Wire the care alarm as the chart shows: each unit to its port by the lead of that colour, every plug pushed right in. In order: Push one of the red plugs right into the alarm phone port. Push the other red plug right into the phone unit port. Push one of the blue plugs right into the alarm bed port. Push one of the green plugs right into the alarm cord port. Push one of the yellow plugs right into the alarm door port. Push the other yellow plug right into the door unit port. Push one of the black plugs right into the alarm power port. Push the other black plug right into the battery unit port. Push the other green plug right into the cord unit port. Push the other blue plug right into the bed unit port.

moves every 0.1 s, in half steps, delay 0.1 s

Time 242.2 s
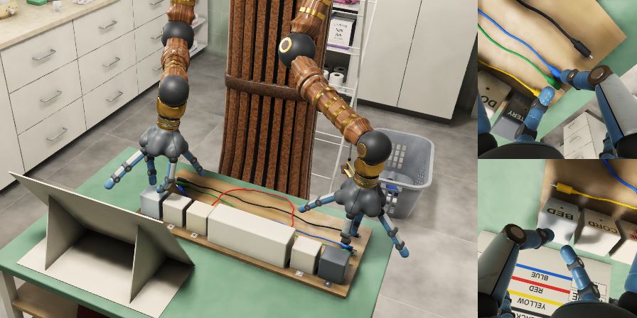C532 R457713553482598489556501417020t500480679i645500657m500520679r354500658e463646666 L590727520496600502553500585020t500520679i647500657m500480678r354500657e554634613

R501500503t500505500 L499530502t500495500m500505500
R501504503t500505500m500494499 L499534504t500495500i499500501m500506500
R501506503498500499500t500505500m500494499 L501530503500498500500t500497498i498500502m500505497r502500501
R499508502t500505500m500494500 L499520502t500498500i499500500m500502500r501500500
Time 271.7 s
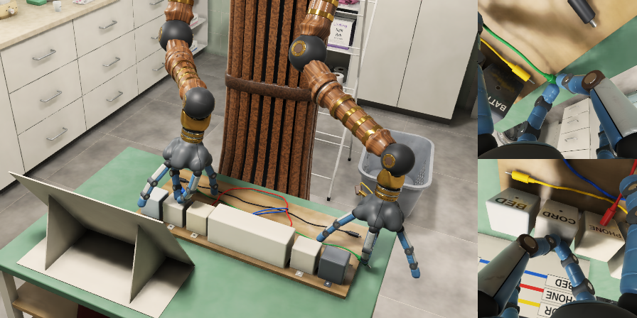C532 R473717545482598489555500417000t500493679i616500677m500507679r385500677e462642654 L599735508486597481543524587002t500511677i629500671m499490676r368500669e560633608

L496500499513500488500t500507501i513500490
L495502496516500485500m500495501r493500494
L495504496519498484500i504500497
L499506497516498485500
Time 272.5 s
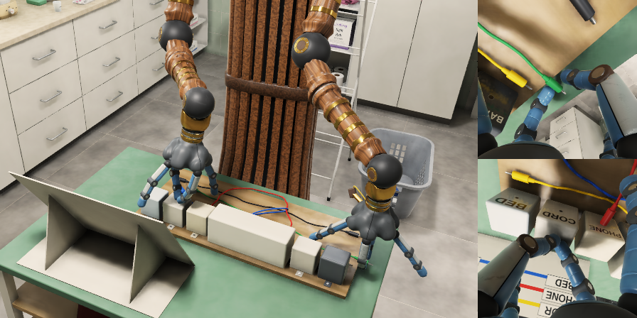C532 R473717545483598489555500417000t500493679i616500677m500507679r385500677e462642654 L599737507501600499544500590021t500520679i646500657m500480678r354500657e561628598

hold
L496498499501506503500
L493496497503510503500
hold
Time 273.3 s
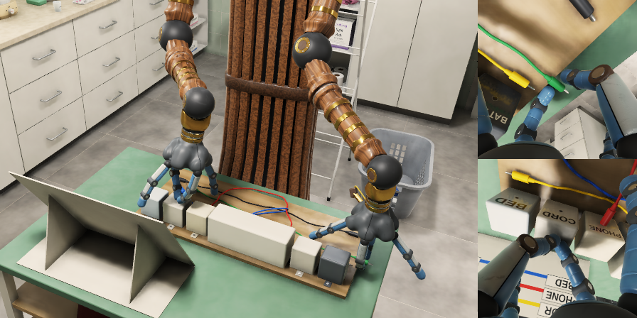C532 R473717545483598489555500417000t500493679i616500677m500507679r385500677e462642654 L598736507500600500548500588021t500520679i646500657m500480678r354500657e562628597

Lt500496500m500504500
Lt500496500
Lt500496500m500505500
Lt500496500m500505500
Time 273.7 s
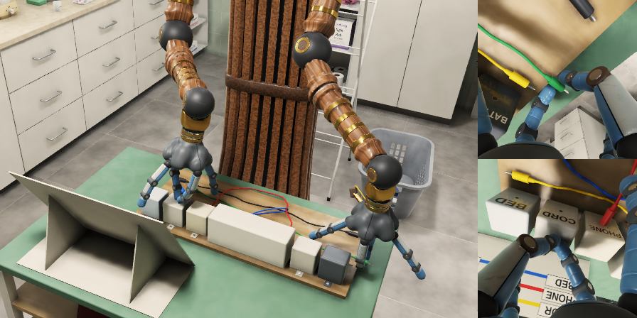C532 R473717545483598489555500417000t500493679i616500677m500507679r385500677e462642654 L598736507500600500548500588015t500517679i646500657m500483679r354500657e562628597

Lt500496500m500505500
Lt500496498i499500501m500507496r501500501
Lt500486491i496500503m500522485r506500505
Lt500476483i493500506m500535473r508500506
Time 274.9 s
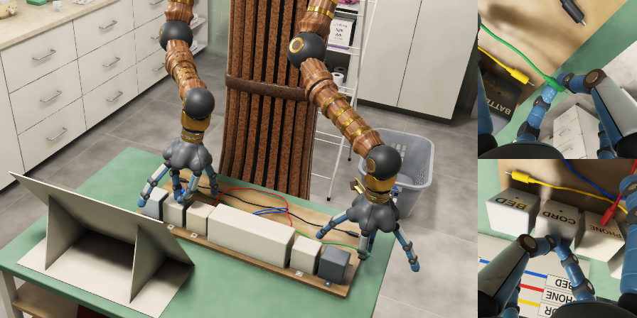C532 R473717545482598489555500417000t500493679i616500677m500507679r385500677e462642654 L599730509503600498548500588006t500513678i628500671m500487678r373500671e558630603

L502484507i492500504r508500504
hold
Li496500502r503500502
hold
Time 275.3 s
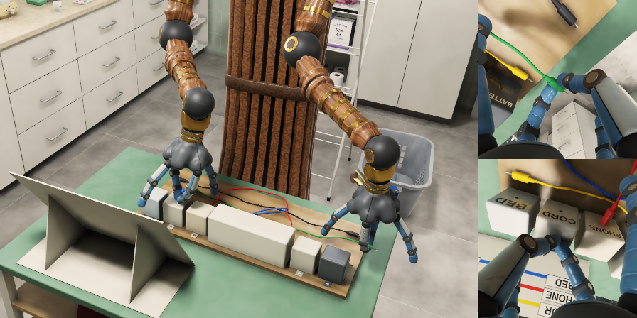C532 R473717545483598489555500417000t500493679i616500677m500507679r385500677e462642654 L599726511505600497548500588006t500513678i618500676m500487678r383500676e556631606

Li506500495r492500495
Li508500495
Li510500494r490500494
Li512500492r489500493
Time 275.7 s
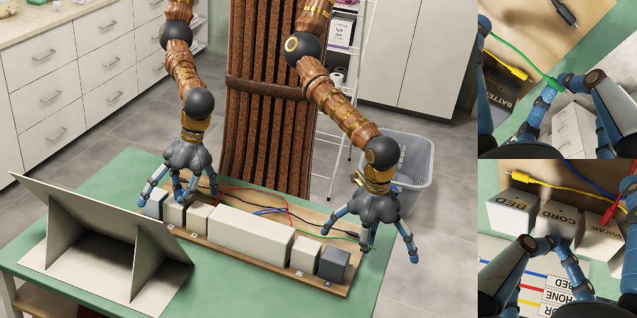C532 R473717545483598489555500417000t500493679i616500677m500507679r385500677e462642654 L599726511505600497548500588006t500513678i621500674m500487678r378500673e556631606

Li511500493r489500493
Li511500492r490500493
Li509500493r491500493
hold
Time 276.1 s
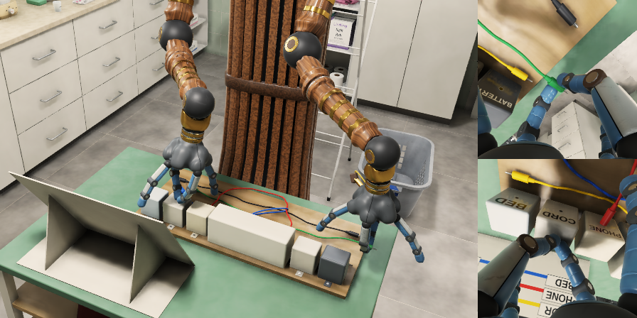C532 R473717545483598489555500417000t500493679i616500677m500507679r385500677e462642654 L599726511505600497548500588006t500513678i634500665m500487678r366500666e556631606

hold
hold
L494482511499508497500
L483462522496516494500
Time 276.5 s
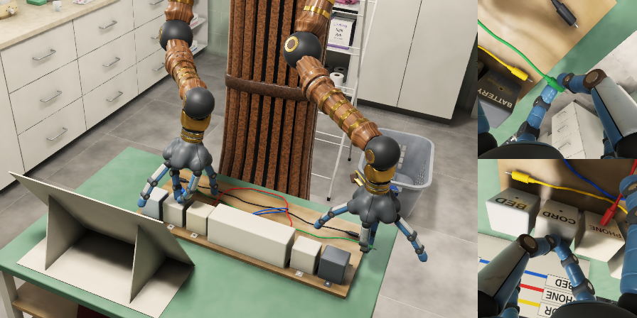C532 R473717545483598489555500417000t500493679i616500677m500507679r385500677e462642654 L599726511505600497548500588006t500513678i640500661m500487678r360500661e556631606

L463460529496530494500
L444466530496542494500
L434476528496548494500e499528570
L432484528497550497500e506524562
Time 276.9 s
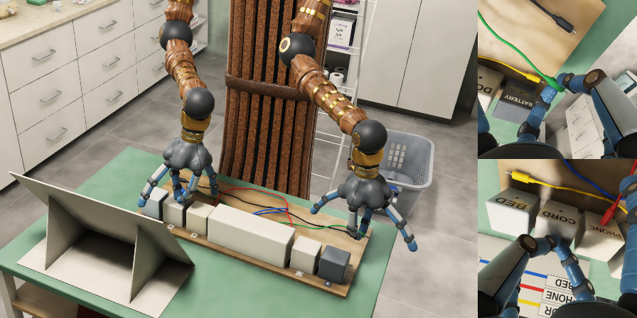C532 R473717545483598489555500417000t500493679i616500677m500507679r385500677e462642654 L592719516509599492565500576006t500513678i640500661m500487678r360500661e554636620

L431488523499550497500e516522555
L431490523498550499500e524520550
L431492523498550499500e528520545
L431492523498550499500e532518540
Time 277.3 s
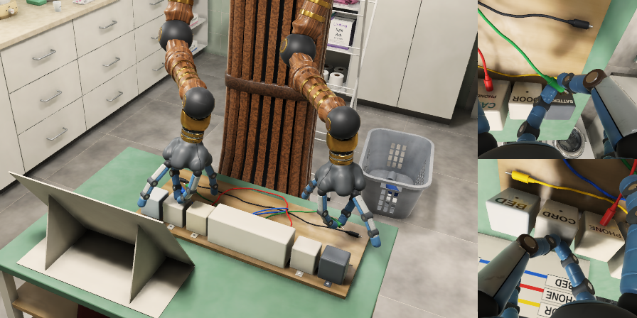C532 R473717545483598489555500417000t500493679i616500677m500507679r385500677e462642654 L578715521507599486589500546006t500513678i640500661m500487678r360500661e558642634

L431492523497550501500e534516534
L433490524497550501500
L433492524499550502500
L432494521499550502500
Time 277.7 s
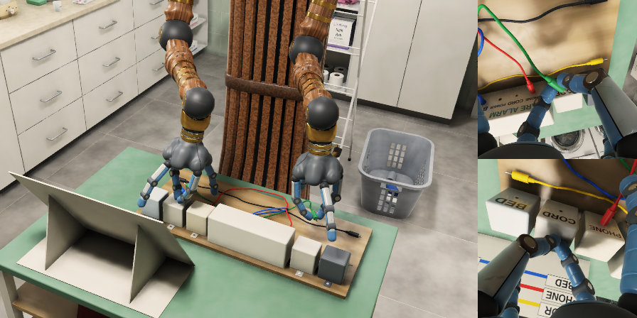C532 R473717545483598489555500417000t500493679i616500677m500507679r385500677e462642654 L563713526503598482600499510006t500513678i640500661m500487678r360500661e566646643

L432500521497550503500
L432508521497548503500e522506510
L437530515499544504500
L443550509499538504500
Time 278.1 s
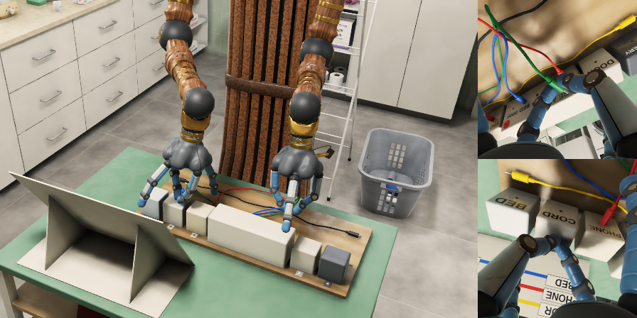C532 R473717545483598489555500417000t500493679i616500677m500507679r385500677e462642654 L548713530495598480596499472006t500513678i640500661m500487678r360500661e574648646

L466562500499522502500
L487560495
L498544493
L500528496
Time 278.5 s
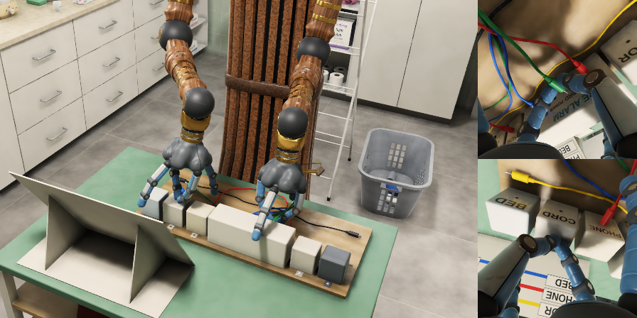C532 R473717545483598489555500417000t500493679i616500677m500507679r385500677e462642654 L539725531491598482589500455006t500513678i640500661m501487678r360500661e571647644

hold
L500502500
hold
hold
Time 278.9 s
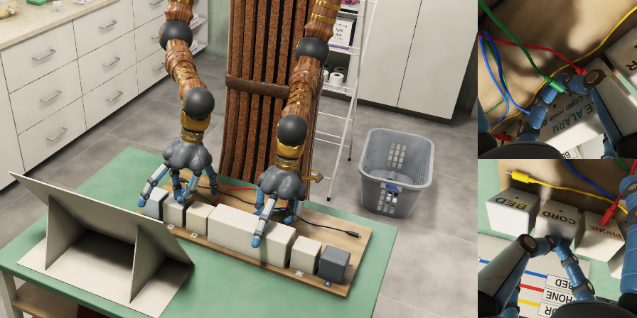C532 R473717545483598489555500417000t500493679i616500677m500507679r385500677e462642654 L539729530490598481590500455006t500513678i640500661m501487678r360500661e570647644

hold
hold
L502502501
hold
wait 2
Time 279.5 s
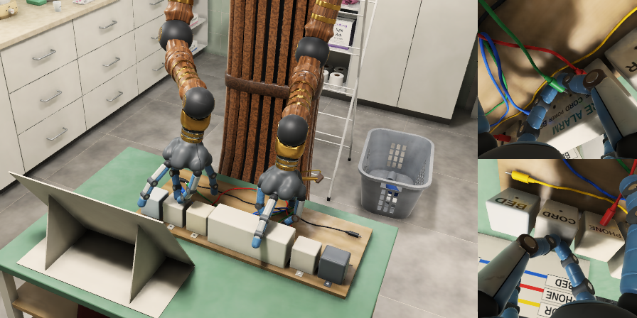C532 R473717545483598489555500417000t500493679i616500677m500507679r385500677e462642654 L539729530490598481590500456006t500513678i640500661m501487678r360500661e570647644

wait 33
L498500499498498499500
L496500499501496498500
L494498493508496496500
L492496488513498494500e428476464
L492494486511500493500
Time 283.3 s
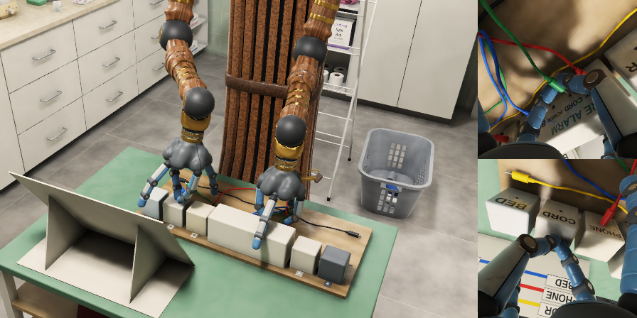C532 R473717545483598488555500417000t500493679i616500677m500507679r385500677e462642654 L539729530492598483590500457006t500513678i640500661m501487678r360500661e566646642

L494496487
L496498488
L493498489
L493498491
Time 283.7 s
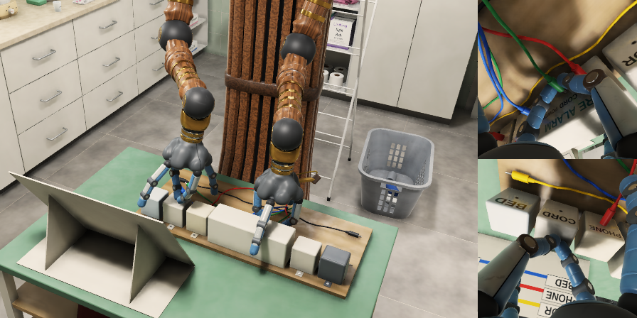C532 R473717545483598488555500417000t500493679i616500677m500507679r385500677e462642654 L538729527495599488590500457006t500513678i640500661m502487678r360500661e558642637

hold
hold
Lt500480487m498529479
Lt500493496m499511494
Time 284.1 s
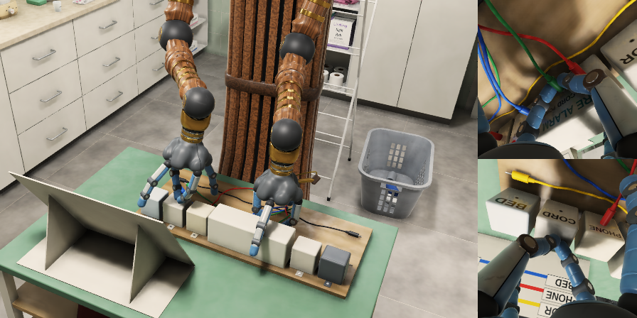C532 R473717545483598488555500417000t500493679i616500677m500507679r385500677e462642654 L538729526495599488591500458006t500513678i640500661m502487678r360500661e557642636

Lt500501500m500499500
Lt500501500m500499500
Lt500501500m499498500
Lt500501499m499498499
